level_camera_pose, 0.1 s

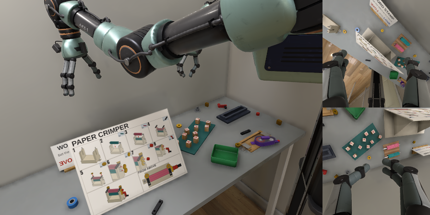R 93 333 925, -22 96 -16, -89 -26 -38, 28, tips 0 -23 146, 12 21 147, -12 21 147. L -283 233 643, 0 100 0, 38 0 92, 126, tips 0 75 145, 12 -74 147, -12 -74 147. Base. Camera 1472, -4 48 88, 100 9 0
R523583481478596484411474462028t500500500i500500500m500500500 L429558411500600500538500592126t500500500i500500500m500500500 B500500500

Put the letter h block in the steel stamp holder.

R524590483475595482406472483029
